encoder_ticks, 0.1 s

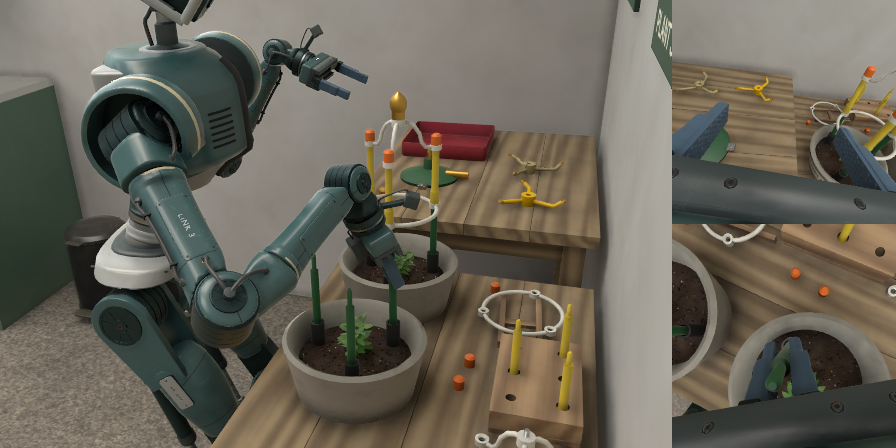R joints 40 41 -52 122 -135 90 36, 435 -135 199, 35 16 -92, 42 -91 0, 13. L joints -18 30 70 142 -93 83 -18, 319 401 416, 91 -23 -35, -28 -96 -9, 110. Torso joints 410. Base. Camera 472 -1146 776, -12 90 -42, 99 12 -4
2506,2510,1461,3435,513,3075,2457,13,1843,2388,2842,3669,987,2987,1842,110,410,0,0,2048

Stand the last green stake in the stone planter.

2482,2511,1446,3417,487,3042,2451,0,1843,2390,2841,3669,986,2987,1844,110,409,0,0,2048
